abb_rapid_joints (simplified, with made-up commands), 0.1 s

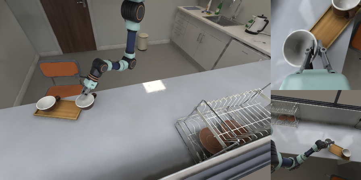R joints 53 1 120 -6 -74 -160, 273 -407 107, 35 -64 -69, -93 -34 -16, 9. Torso joints 337. Base. Camera 833 -256 710, -64 24 -73, 30 95 4
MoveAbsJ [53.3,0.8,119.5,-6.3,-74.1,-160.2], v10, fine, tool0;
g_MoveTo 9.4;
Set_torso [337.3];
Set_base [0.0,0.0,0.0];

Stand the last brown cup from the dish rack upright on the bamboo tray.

MoveAbsJ [58.8,6.1,112.7,-5.5,-72.1,-161.5], v400, fine, tool0;
g_MoveTo 0.5;
